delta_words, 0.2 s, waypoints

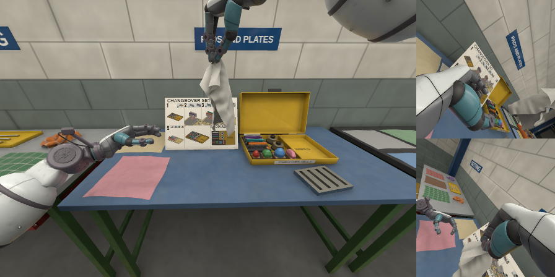R 20 -15 462, -20 96 17, -74 -27 62, 0, tips 20 52 151, 28 64 154, 5 62 154. L -212 247 471, 100 0 0, 0 1 -100, 56, tips 21 -20 153, 30 -96 154, 6 -96 155. Base. Camera 1300, 0 48 88, 100 0 0

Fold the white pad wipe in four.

R right 0t504519492i501485494m501493496 L right 0 close 1t500501500i500499499m500500500 B500500500
